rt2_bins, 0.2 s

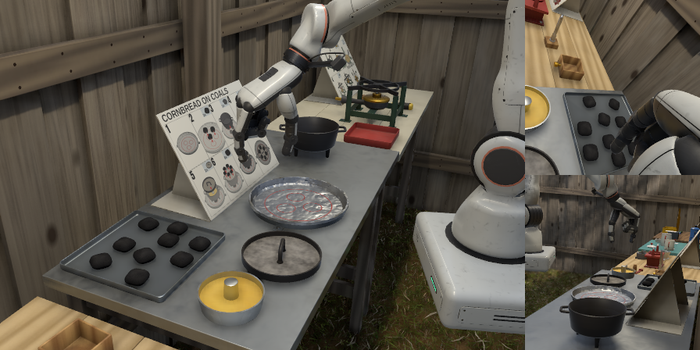R 523 -132 237, -1 -1 -100, 90 44 -1, 54, tips 22 15 177, 22 117 178, 9 62 105, -14 57 94, -30 56 85. Base. Camera 436 864 638, 8 -91 -42, -99 -10 2

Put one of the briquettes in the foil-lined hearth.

0 158 148 125 127 127 156 180 128 132 123 128 122 117 128 128 128 128 128 128 128 128 128 128 128 128
